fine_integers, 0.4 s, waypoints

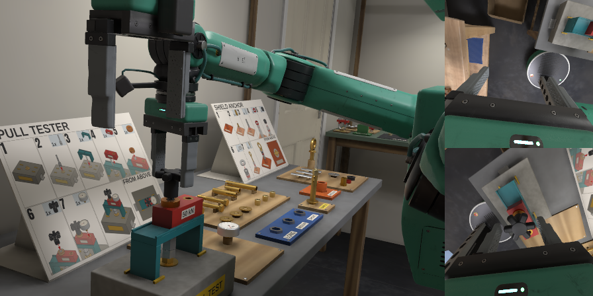R 498 227 216, 0 0 -100, 94 -34 0, 68. L 377 474 348, 0 0 -100, 0 -100 0, 110. Camera 83 871 403, 45 -88 -18, -88 -46 6
49781,22746,21586,-25741,-17990,34,6780,37679,47448,34847,31399,-5,-27,11000

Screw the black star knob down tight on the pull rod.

49831,22727,21576,-25782,-17951,40,3183,37642,47450,34857,31399,24,-25,11000
